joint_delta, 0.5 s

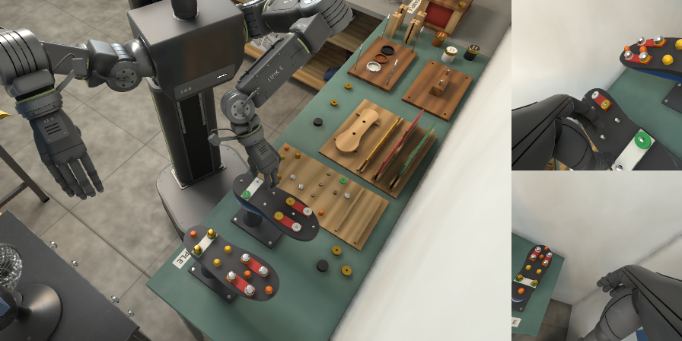R joints 6 122 25 100 -64 76 -158, 433 -369 476, 0 0 -100, 100 0 0, 81, tips 13 -10 103, 18 89 104, 3 90 105, -11 90 102, -24 88 86. L joints 125 7 -116 107 82 -72 111, 483 -33 232, 0 0 -100, -98 -21 0, 31, tips 12 -18 105, 20 -61 105, 5 -61 105, -8 -34 56, -18 -32 50. Torso joints 661. Base. Camera 891 -315 1015, -47 30 -83, 52 85 2

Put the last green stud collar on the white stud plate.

R499500500498500500499500 L551709395630427570423501t500500500i500500500m500500500r500500499l500500500 B500500500
